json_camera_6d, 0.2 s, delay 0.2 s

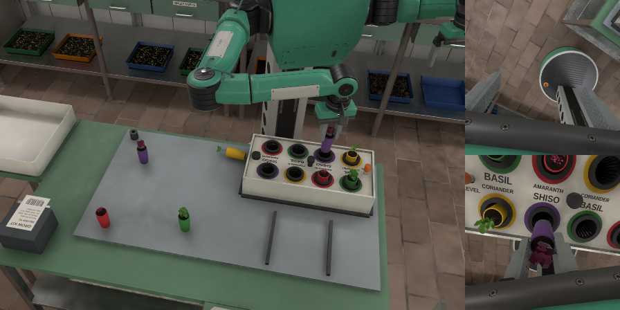R 294 -59 1344, -2 68 73, -99 11 -13, 32. L 659 -288 1343, -1 69 73, -99 11 -12, 110. Base. Camera 1110, 1 -69 -73
{"right": {"position": [0.294, -0.059, 1.344], "rotation": [0.164, 0.722, -0.672, -0.986, 0.108, -0.126], "gripper": 0.032}, "left": {"position": [0.659, -0.288, 1.343], "rotation": [0.166, 0.718, -0.676, -0.986, 0.115, -0.121], "gripper": 0.110}, "base": [0.000, 0.000, 0.000]}

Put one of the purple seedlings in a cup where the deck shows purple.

{"right": {"position": [0.294, -0.057, 1.346], "rotation": [0.165, 0.722, -0.672, -0.986, 0.111, -0.123], "gripper": 0.029}, "left": {"position": [0.659, -0.288, 1.342], "rotation": [0.166, 0.718, -0.676, -0.986, 0.115, -0.120], "gripper": 0.110}, "base": [0.000, 0.000, 0.000]}
